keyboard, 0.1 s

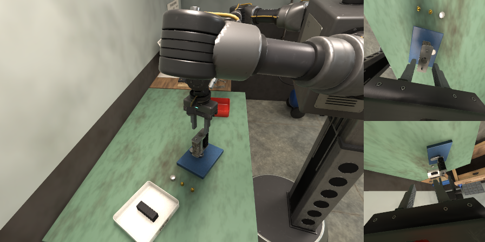R 80 404 768, -46 64 -62, 80 0 -60, 45. L 38 464 544, 0 100 0, -80 0 59, 42. Camera 640, -4 62 79, 100 7 0

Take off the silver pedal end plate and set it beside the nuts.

L> f8
